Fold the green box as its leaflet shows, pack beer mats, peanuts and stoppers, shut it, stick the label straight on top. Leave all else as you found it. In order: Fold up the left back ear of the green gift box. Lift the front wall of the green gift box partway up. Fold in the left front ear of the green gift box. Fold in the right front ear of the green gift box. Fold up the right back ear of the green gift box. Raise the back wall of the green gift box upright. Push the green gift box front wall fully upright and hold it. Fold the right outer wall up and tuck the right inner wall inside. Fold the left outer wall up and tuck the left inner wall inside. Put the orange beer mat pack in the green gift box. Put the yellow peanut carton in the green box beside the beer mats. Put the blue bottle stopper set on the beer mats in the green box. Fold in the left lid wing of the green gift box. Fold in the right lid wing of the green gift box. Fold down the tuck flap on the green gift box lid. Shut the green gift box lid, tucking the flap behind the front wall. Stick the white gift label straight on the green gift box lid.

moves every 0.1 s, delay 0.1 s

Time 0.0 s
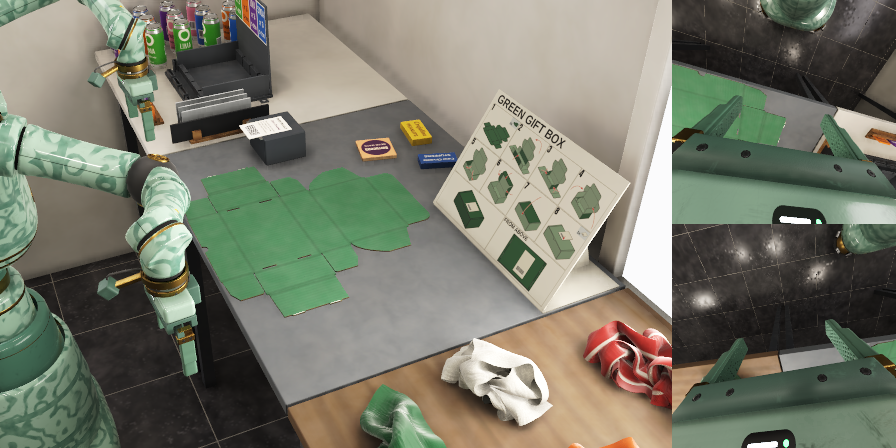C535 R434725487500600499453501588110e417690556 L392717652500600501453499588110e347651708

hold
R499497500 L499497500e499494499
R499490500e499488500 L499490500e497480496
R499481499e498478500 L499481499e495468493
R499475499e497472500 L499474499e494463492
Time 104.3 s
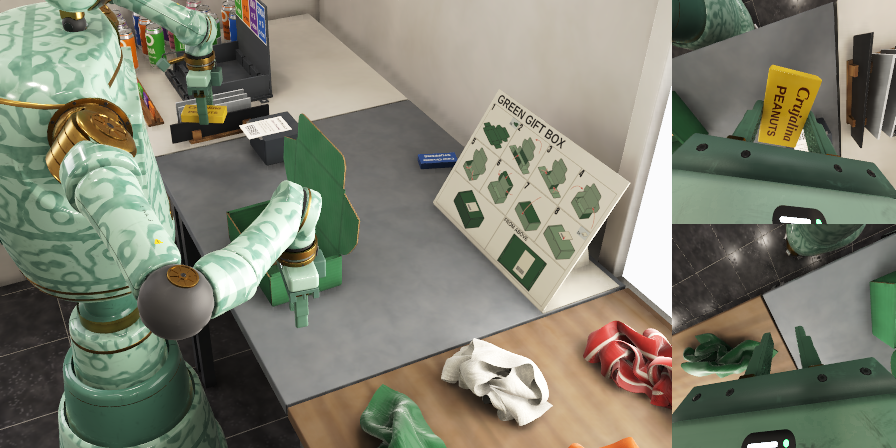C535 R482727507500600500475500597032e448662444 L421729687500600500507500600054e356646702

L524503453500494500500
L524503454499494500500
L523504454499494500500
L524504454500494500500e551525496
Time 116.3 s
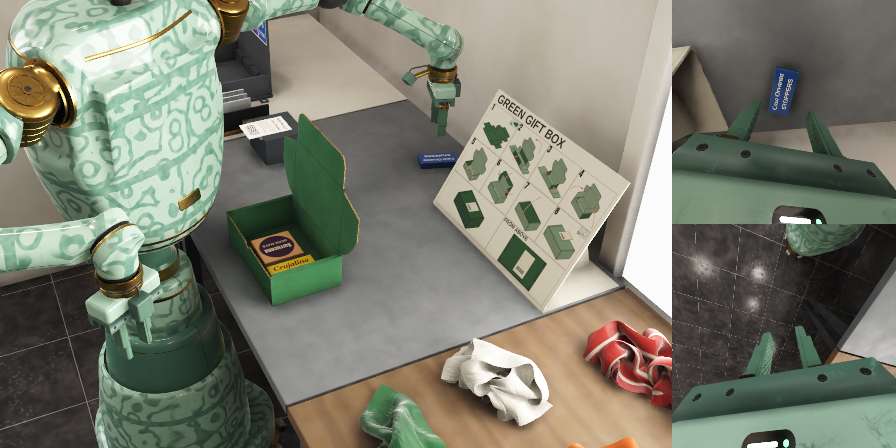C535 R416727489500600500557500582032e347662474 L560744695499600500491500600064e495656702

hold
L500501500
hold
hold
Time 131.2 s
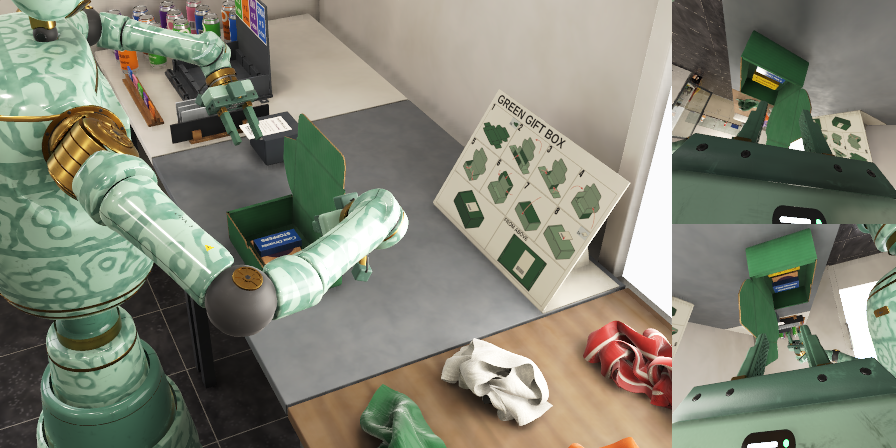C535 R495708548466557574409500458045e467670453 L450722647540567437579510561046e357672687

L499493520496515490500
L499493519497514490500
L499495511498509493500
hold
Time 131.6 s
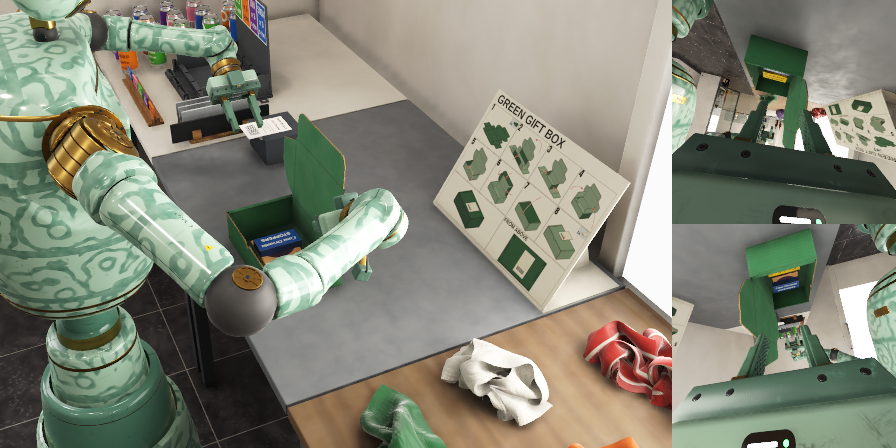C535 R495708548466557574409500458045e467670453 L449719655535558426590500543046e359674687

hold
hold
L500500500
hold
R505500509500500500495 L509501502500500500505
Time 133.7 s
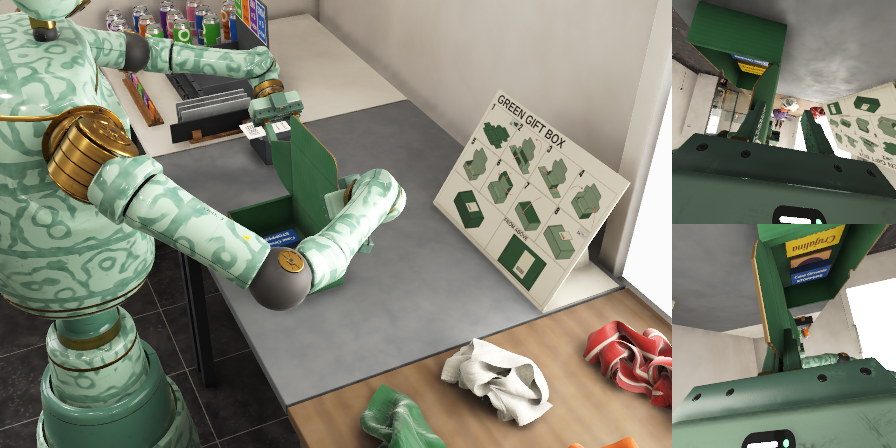C535 R497721582465558574410500457003e477684482 L472727640535558426591500542050e382683678

L504499463
L514499468499500500500
L520499476
L517500485499500500460
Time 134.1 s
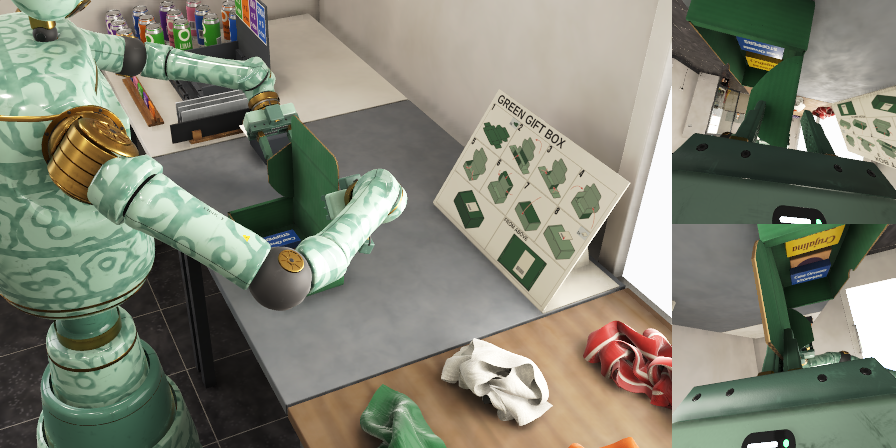C535 R497721582465558574410500457003e477684482 L473727626534558426591500542051e383686677

L508500494500500500460
R498499500501500500540 L501499499500500500460
R499499500500500500540 L499499500500500500493e500497502
R500499500500500500540 Le500497502
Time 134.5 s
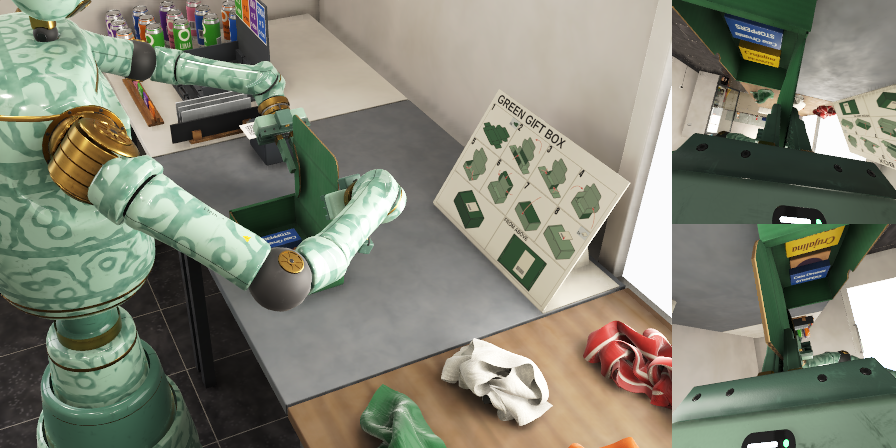C535 R497721582465557574409500458002e477684481 L477727622534557425591500542011e387686674

R500500500500500500515
hold
hold
R504492491
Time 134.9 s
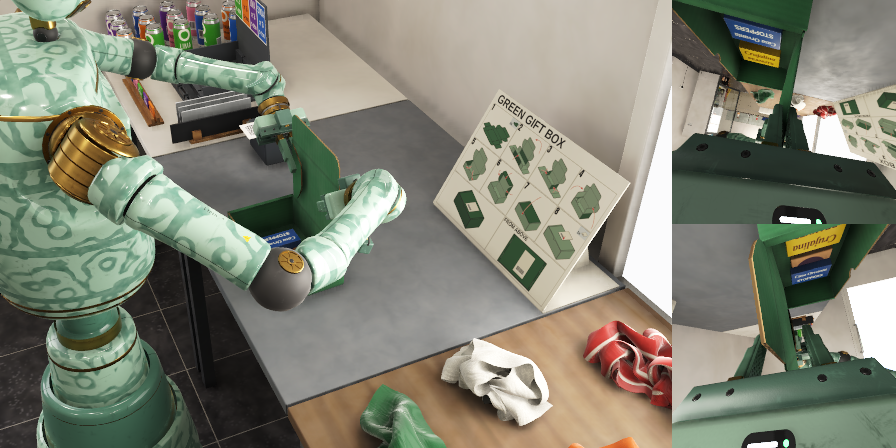C535 R497721582465557574409500458050e477684482 L477727622534557425591500542007e388686675

R512480476
R521473467
R527473467
R535481476
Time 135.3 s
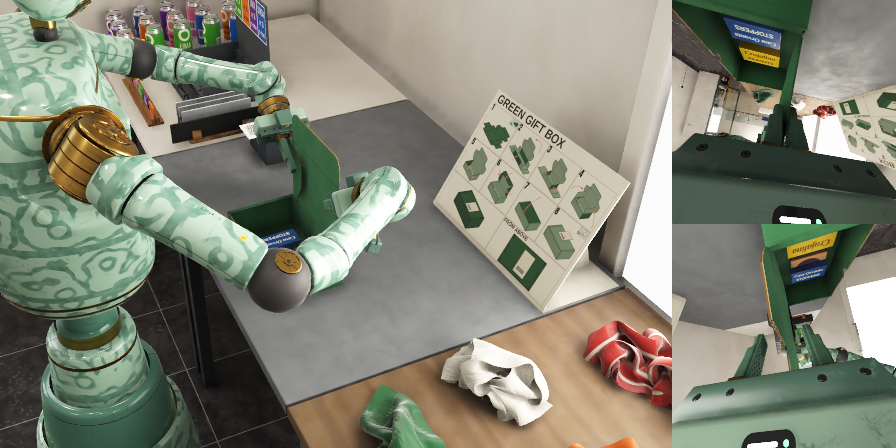C535 R502714574466557574409500458050e477680476 L477727622534557425591500542007e388686675

R545493489
R541510501
R525529508
R501534506
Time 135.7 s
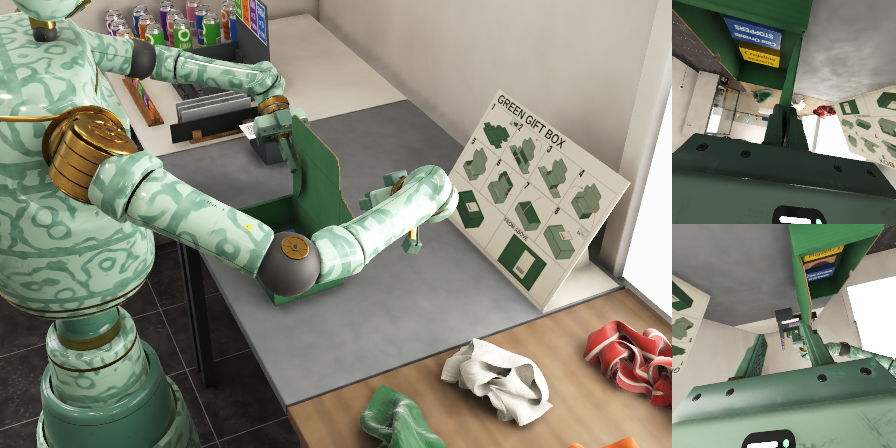C535 R518711568465557574409500458050e481677483 L477727622534557425591500542007e388686675

R480524498e491510486
R468511492
R464503493
R463501501
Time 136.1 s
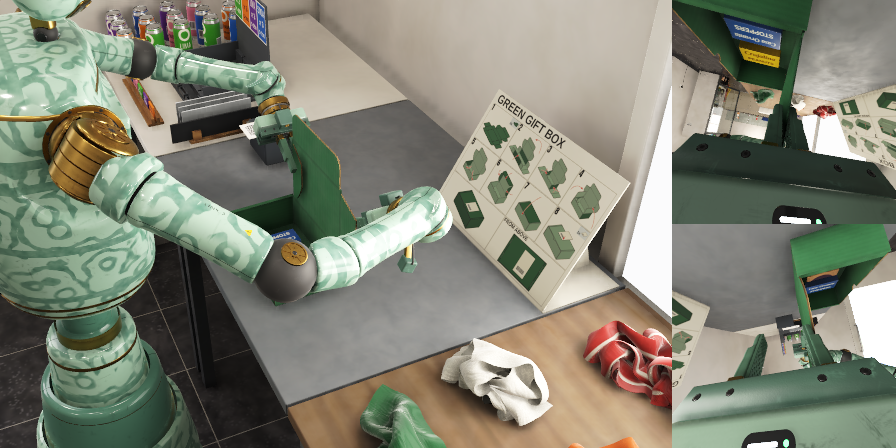C535 R513721568465557574409500458050e478681481 L477727622534557425591500542007e388686675

R464500511
R469500520
R476499527
R486499530
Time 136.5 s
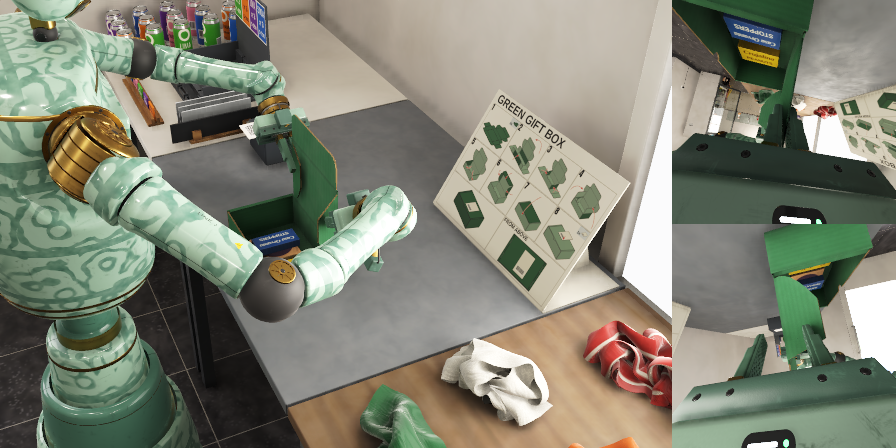C535 R500722571465558574409500458050e475683474 L477727622533557425591501541007e388686675

R495499530
R500500522500500500460
R500500510500500500460
R500499502500501499460
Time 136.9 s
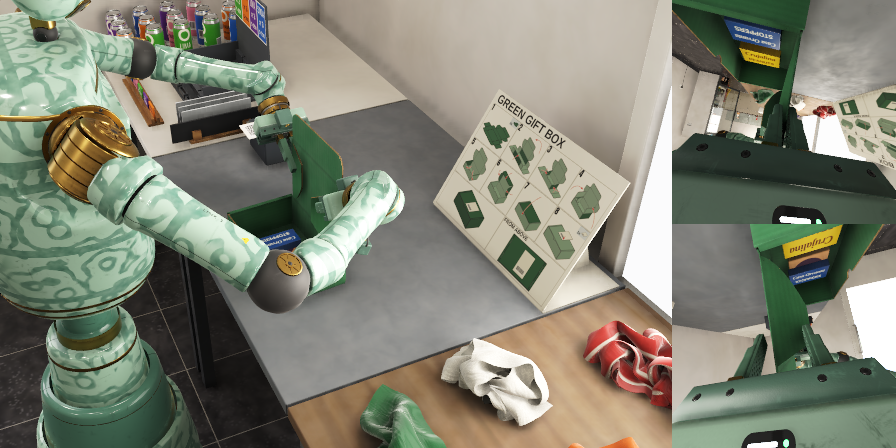C535 R496722583465557574410500457049e476685482 L477727622534557425591500542007e388686675

R499499500501501499491
R499500500501500500495
R499500500500500500495
hold
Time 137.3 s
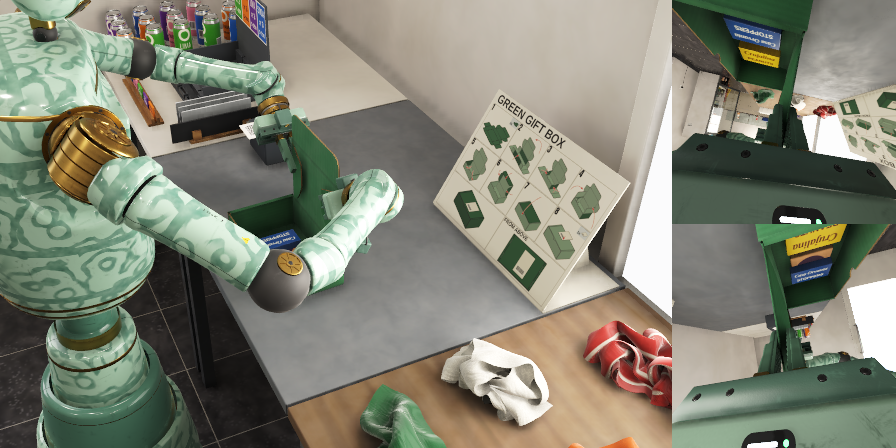C535 R496722583465557574410500457007e476685482 L477727622534557426591500542007e388686675

hold
hold
R501502500
R501504500 L499500499500499500540
R501504500 L499499499500499500540
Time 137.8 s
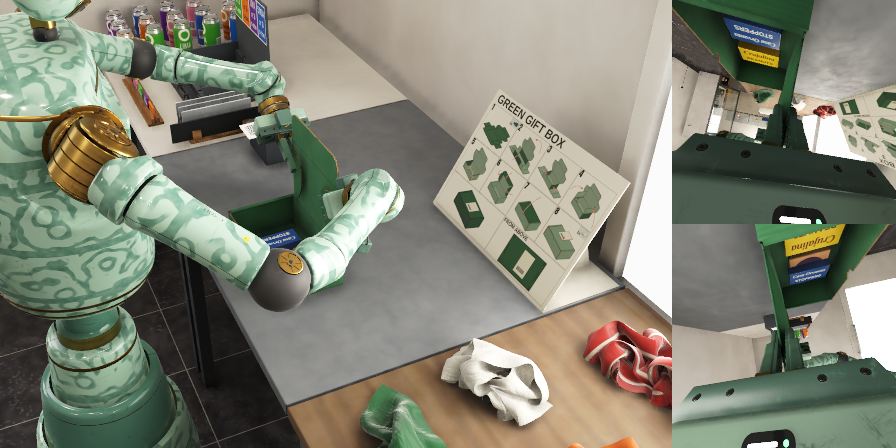C535 R496722583464557574410500456006e477685482 L477727622534557426591500542007e388686675

L499500500500500500535
hold
L500499504
R500504500499499500500 L493492520503500502500
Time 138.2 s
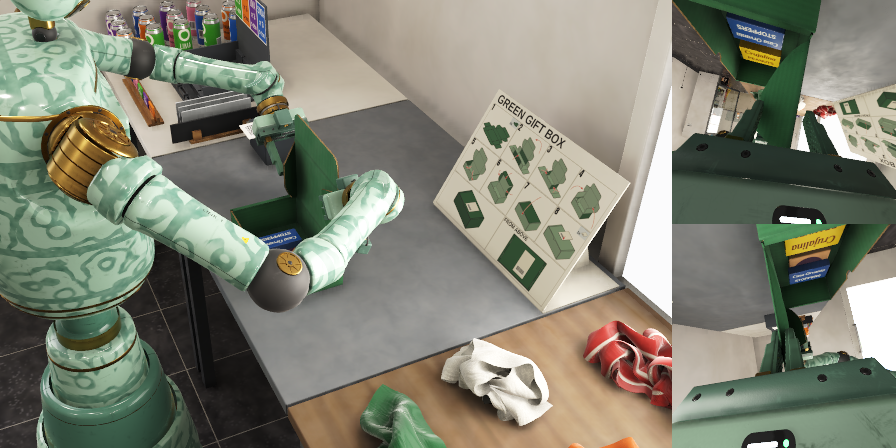C535 R496722583465557574410500457006e476685482 L477727622534557426591500542057e387686675

R499504500499497500500 L487483537507500503500
R499504500499497499500 L494476543511500505500
R499504500499496499500 L506472538514500507500
R499504500499496499500 L518469531517500508500
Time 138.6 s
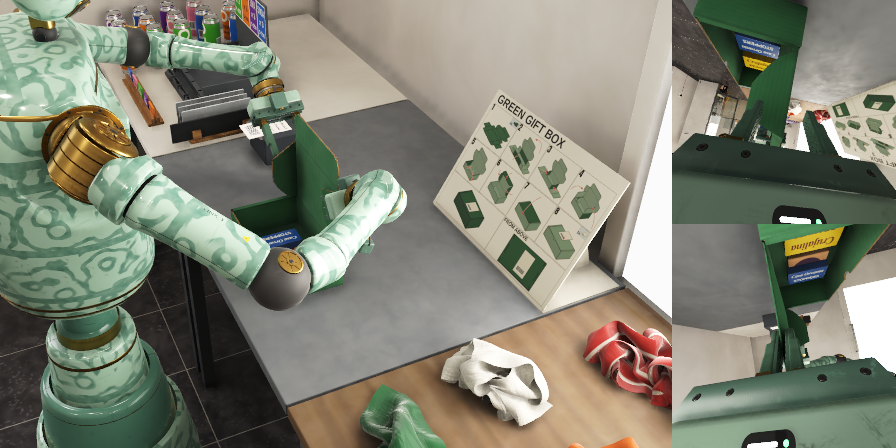C535 R496722583463556574411500455006e477685483 L474721634532565431591500542057e385679680

R500504500499496500500 L525468526518500508500
L527470516518500508500
R499504499499498499500 L527474503519500509500
L526481483519500509500
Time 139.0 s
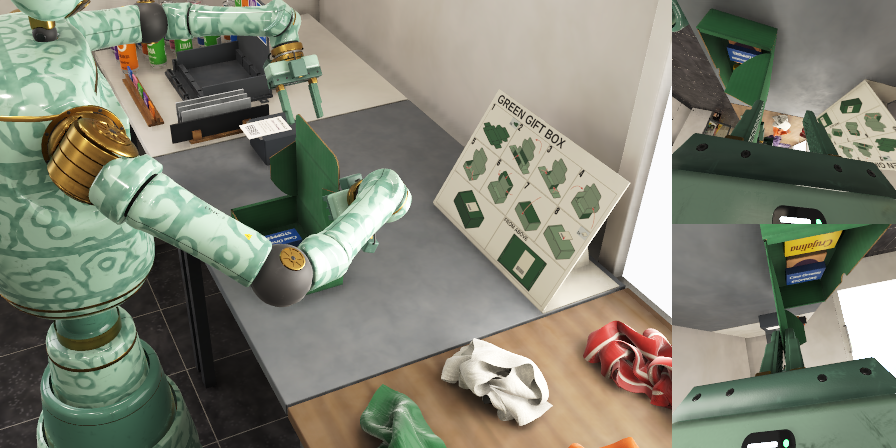C535 R497722583459556572413500451006e477685485 L483708645523583449591500542057e398664678

L524486465518500508500
L523490455518500508500e543472460
L523491453518500508500
L523491453517500508500
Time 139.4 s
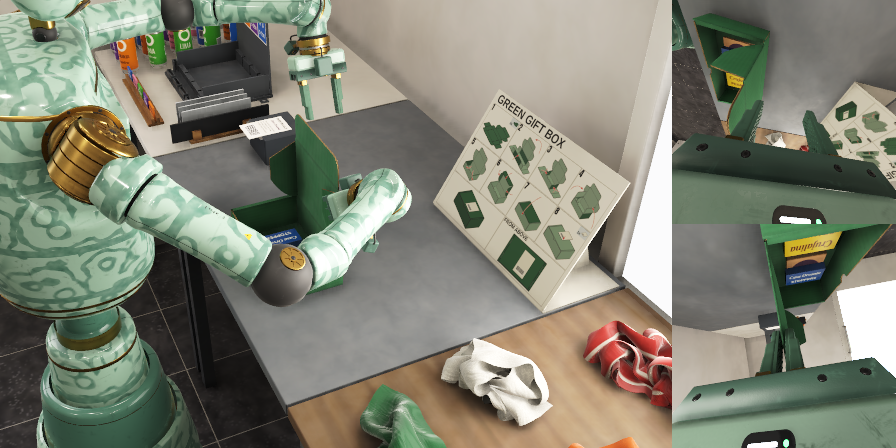C535 R496722583459556572413500450006e477685485 L493701633512596473591501542057e416652665

L520493452516500507500
L511495451513500505500
L499499451509500504500
L485502461505500502500
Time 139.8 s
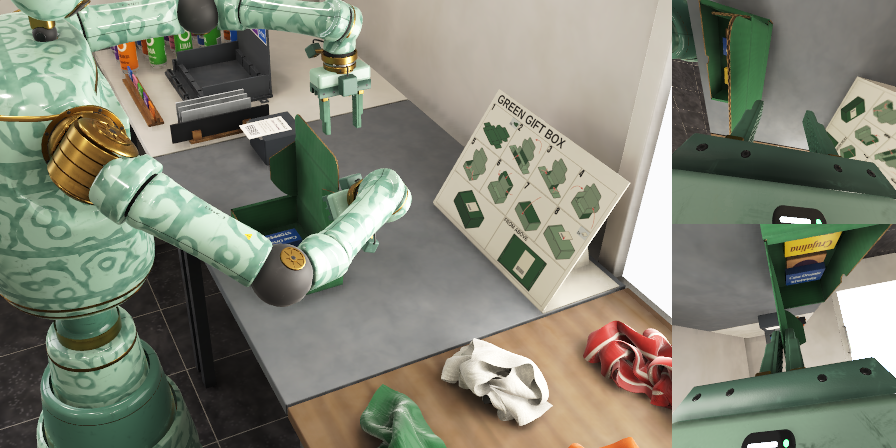C535 R496722583459556572413500450006e477685485 L501698613502600495591500542057e431645639

L475505473
R499504500 L472510483
L473516485
L479524488e496507512
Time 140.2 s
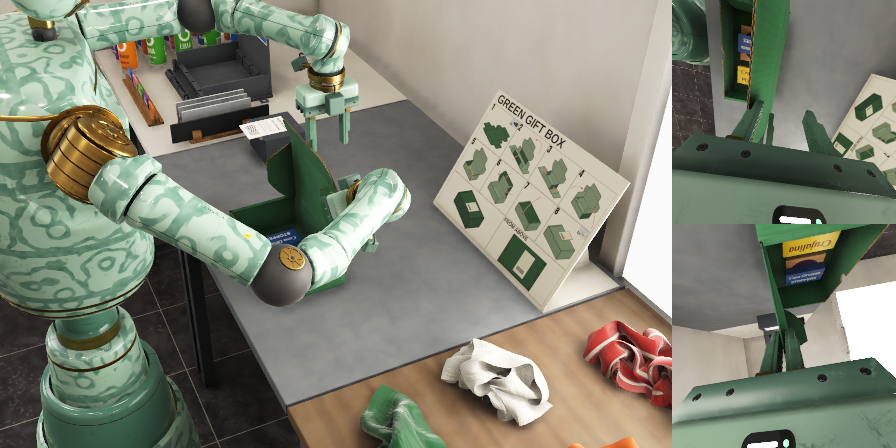C535 R496722583459557571414501450006e477685485 L493699601501600501591499542056e431643639

L485529491
L493532496
L499531499
L502521500
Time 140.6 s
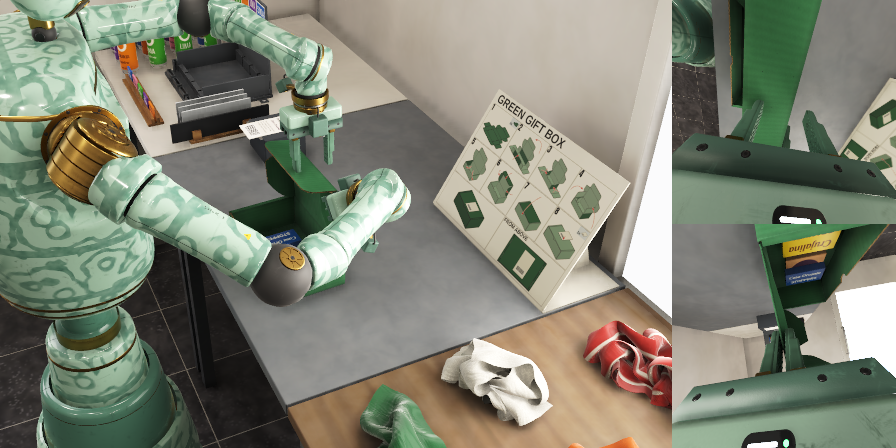C535 R496722583459556571414501449006e477685485 L486710597501600501591499542057e430648642

R501504500499501500539
hold
hold
hold
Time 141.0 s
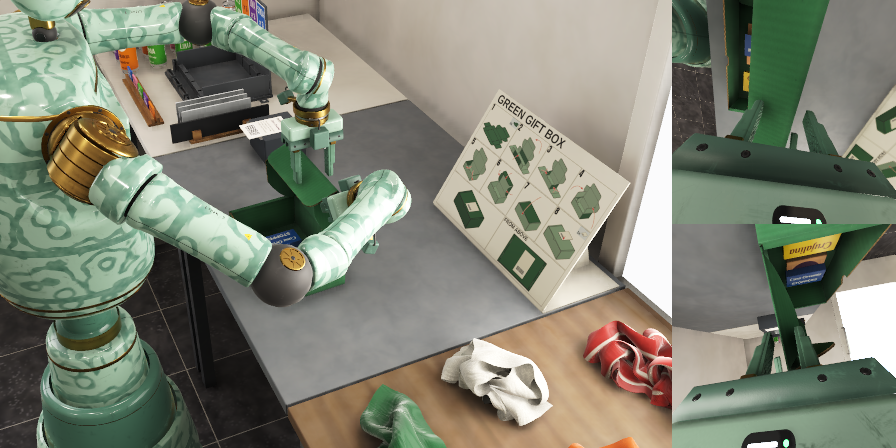C535 R496723583459557571414500450044e477686485 L487715597500600500591500542057e430651642

R499500499
R499502489
R500503478
R504501469e496493477
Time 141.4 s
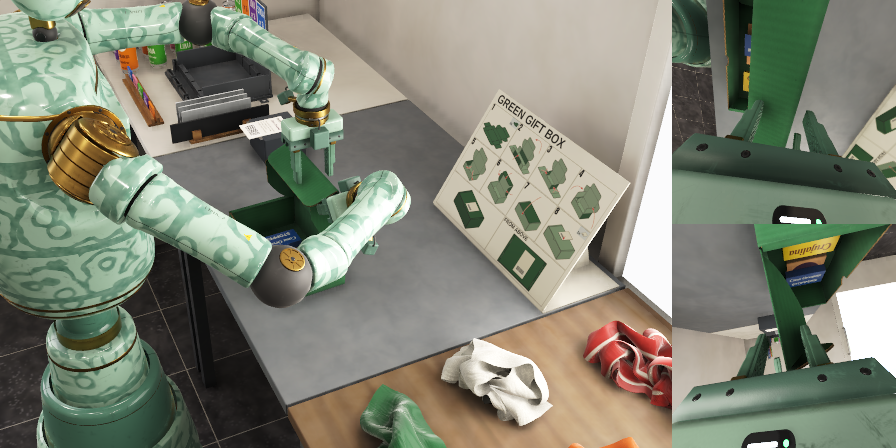C535 R496723581459557571413500450045e477685484 L487715597500600500591500542057e430651642

R507497465
R506494461
R503494458
R501493456
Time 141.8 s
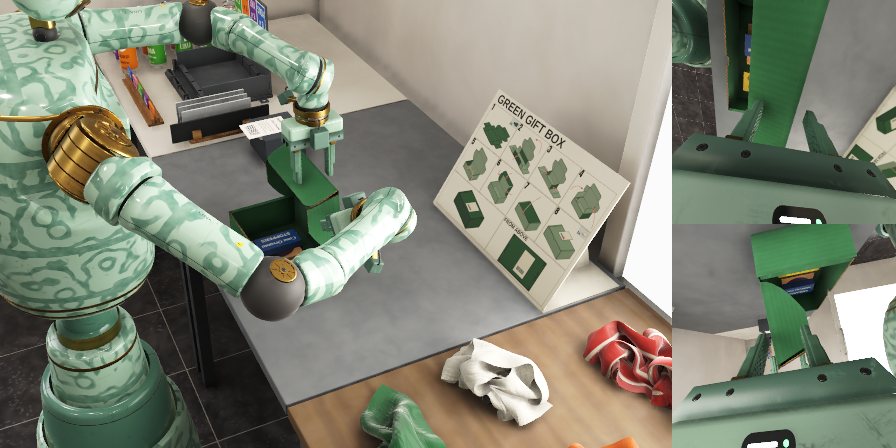C535 R498722567460557571413501450045e474682473 L487715597500600500591500542057e430651642

R500493458
R500495474
R500499491
R500500500
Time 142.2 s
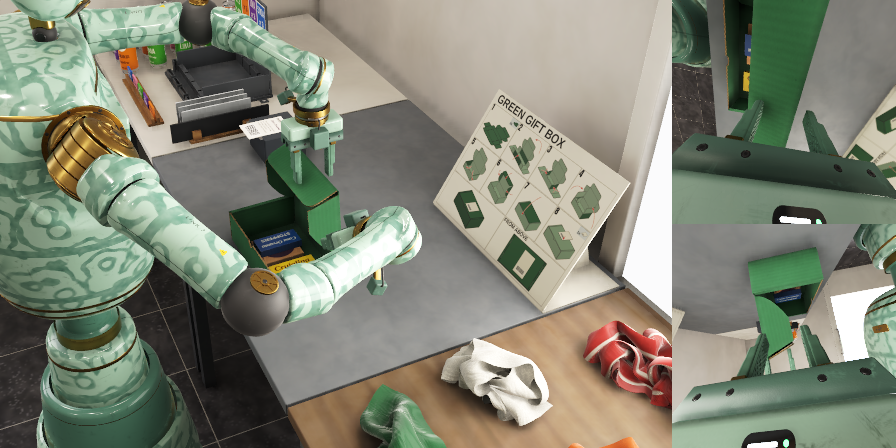C535 R498720551460557571413501450045e470678462 L487715597500600500591500542057e430651642

hold
hold
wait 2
R500500501
hold
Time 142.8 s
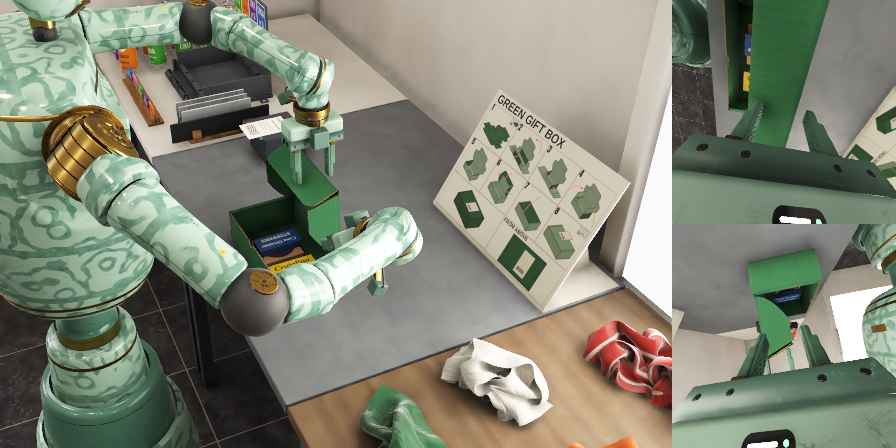C535 R498720551459557571413500450045e470678462 L487715597500600500591500542057e430651642

hold
hold
R501500501502501493485 L489511496
R503500502505502486500 L478521491
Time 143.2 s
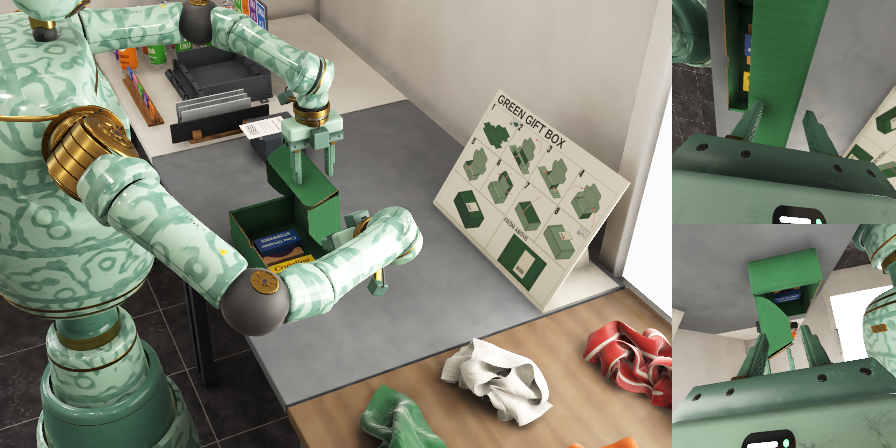C535 R498720551460557571413501450043e470678462 L487715597500600500591500542057e430651642

R502500502507502482500 L472526488
R503500502507502482500 L473528489
R504501502507502482500 L476530491501500498500
R504501502507502482500e490497487 L478531491502499495500
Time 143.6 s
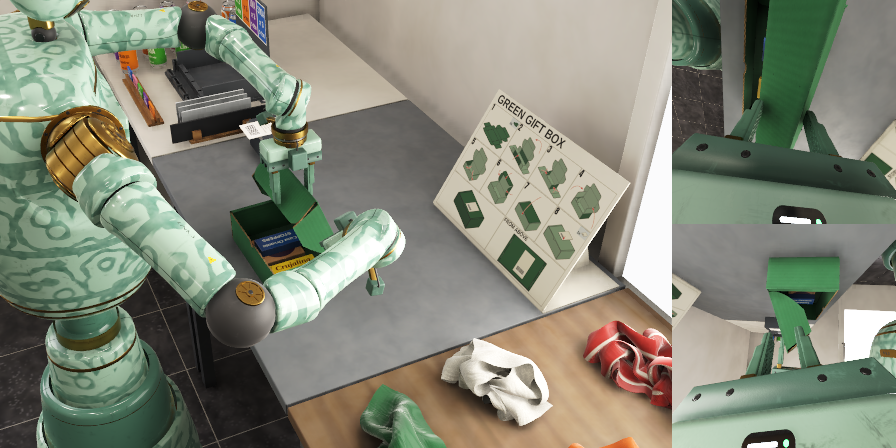C535 R500720552477559578416528454030e466678457 L476725592501600500591499542058e429655645

R503501502507502483500 L481530493504500490500
R503500502507503483500 L485526495506500487497
R503500502506503483500 L489522497507500485508
R503500502506502482500 L491520497507500484490
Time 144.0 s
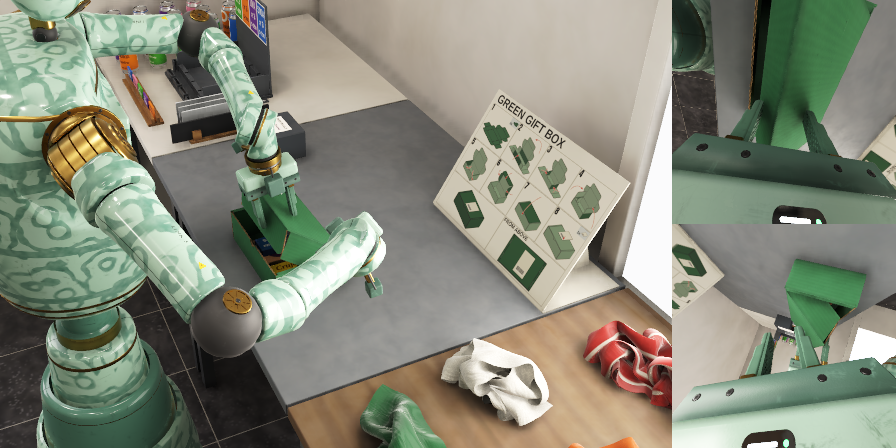C535 R501720553494555584425553460030e461677452 L469735589517598508589482542056e428659646

R503501503507502482500 L492520498508500484500
R504501503507502482500 L493519498507500486513
R504501502507502483500 L490514496502500495500
R503500502507503483500 L487510494497500506500
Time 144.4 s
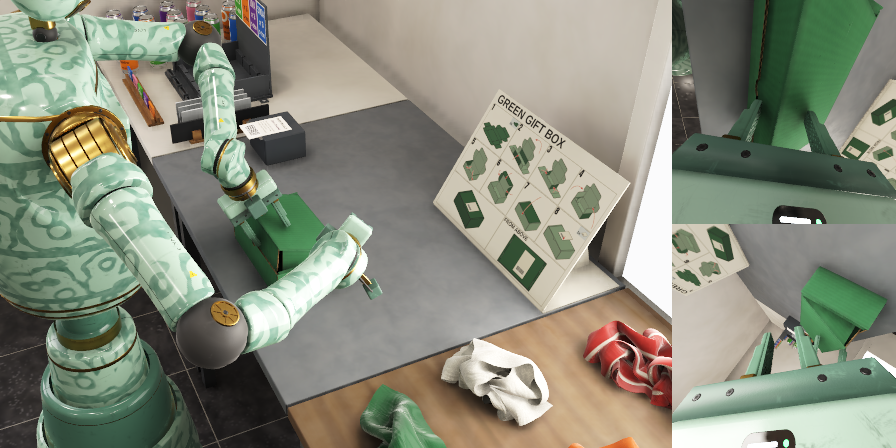C535 R503721554509546588441574467030e457679449 L466743587538591517582459539064e428663643

R502500503507503483500 L489507495494500514500
R503501503507502482500 L493505497492501517500
R503501502506502482500e481525504 L497504498491501517500
R503501502506503482500 L498505499492500517500
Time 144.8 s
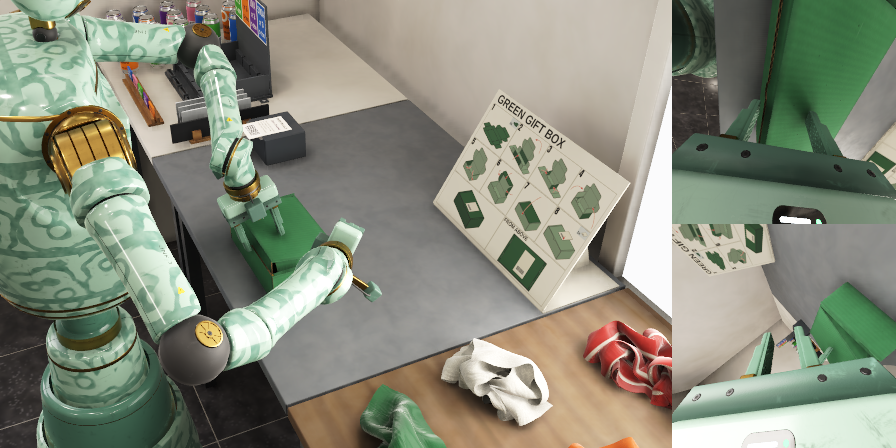C535 R504721555521533592461589477030e450687449 L462745586520598509589479541064e428665644

R503500503507503482500 L499507499492500517500
R504501502507502483500 L499507499493500515500
R504501502507502482500 L499506500495500509500
R503501502506502483500 L499502501498500504476
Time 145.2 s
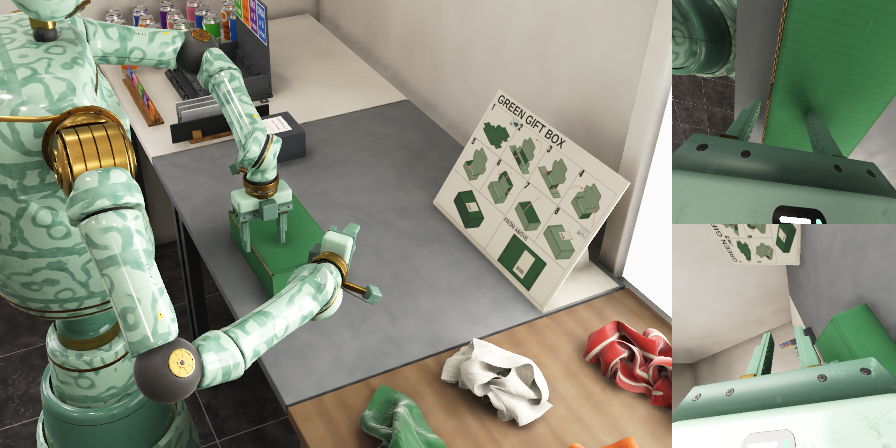C535 R505722556531517594485598487030e439701453 L461748585497600498591504542064e427668644

R501501501504502490500 L498487507500499501500
L495472514500498500500
L492468520501492499500
L487475522501486499500
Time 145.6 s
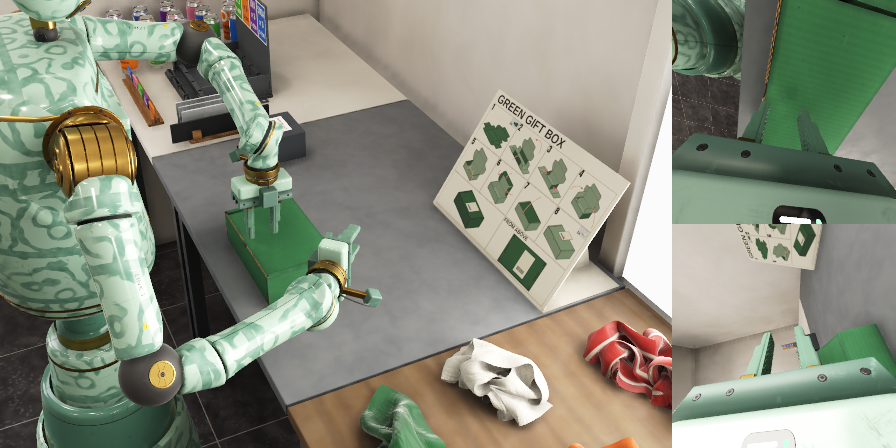C535 R506722557534509594497600492030e430711461 L460741589496600497589505544040e426665648

L485480523502483498500
L484482524502483498500
L484483525502483499500
L485484524501484499500
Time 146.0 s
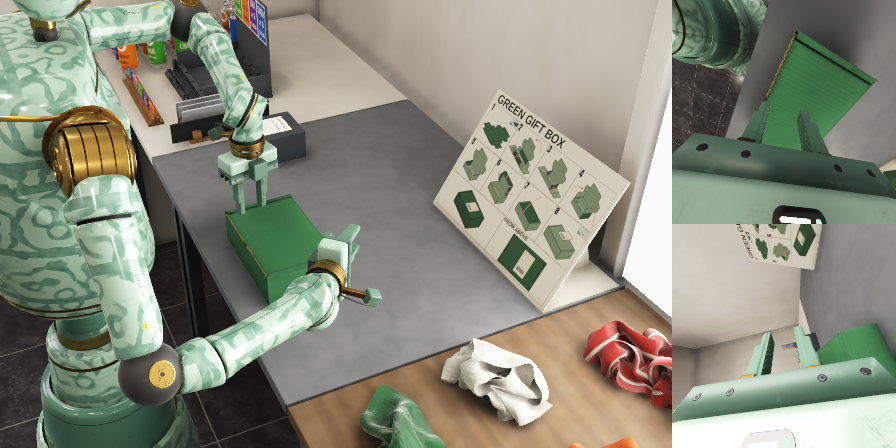C535 R506722557534509594497600492030e430710461 L454732599499600499576501565040e421656658

L490490515501490500500
L496496505
hold
hold
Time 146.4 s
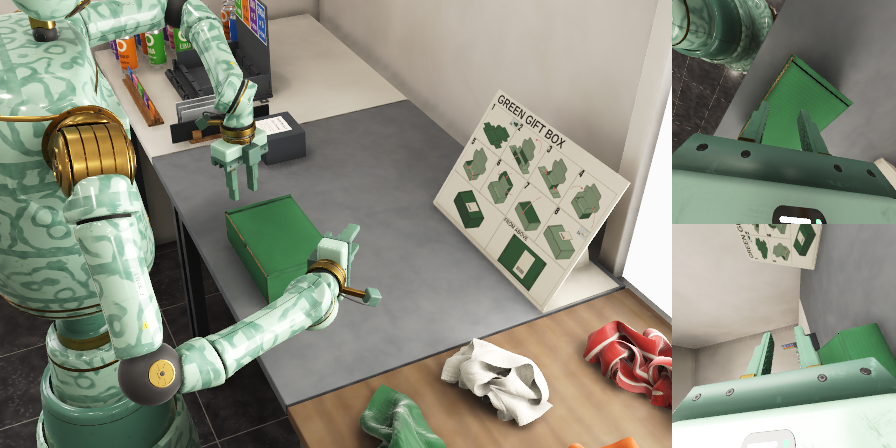C535 R506722557534509594497600492030e431710461 L451729604500600500568500573040e417651664

L490496512500493500500
R497499503e496504504 L479493523500486500500
R487499517e490511513 L475492529500483500500
R477500533500501499500e485517521 L475492528500482500500
